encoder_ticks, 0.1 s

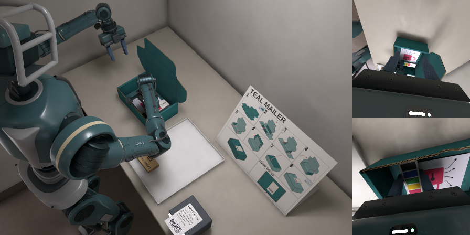R joints 46 6 -64 74 42 -93 64, 454 -2 33, -1 -1 -100, 13 99 -1, 42. L joints 52 40 -41 84 76 -101 -67, 511 239 195, -4 -31 -95, 99 -14 0, 58. Torso joints 477. Base. Camera -103 -720 1234, 42 41 -81, 69 -73 -2
2566,2115,1320,2893,2529,984,2775,42,2643,2503,1586,3007,2909,901,1289,58,477,0,0,2048

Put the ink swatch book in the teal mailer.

2562,2114,1318,2887,2525,994,2773,39,2643,2503,1586,3006,2909,901,1288,58,477,0,0,2048
